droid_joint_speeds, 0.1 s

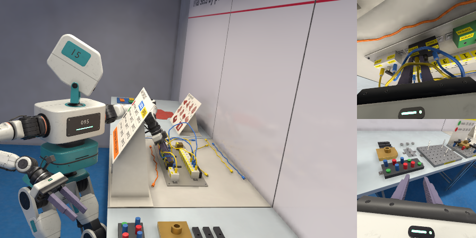R joints 113 86 -119 117 -123 26 36, 577 -357 118, 85 23 -47, 26 -96 0, 44. L joints 128 84 -124 137 -117 86 -94, 414 393 71, 46 27 -85, -53 85 -1, 20. Torso joints 294. Base. Camera 1383 -992 752, -54 80 -25, 80 58 11

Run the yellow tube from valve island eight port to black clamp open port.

[0.00, -0.01, 0.00, -0.01, -0.01, 0.00, 0.01, 0.66, 0.20, 0.05, 0.25, 0.13, 0.36, 0.27, -0.16, 0.84, 0.000, 0.000, 0.000, 0.00]
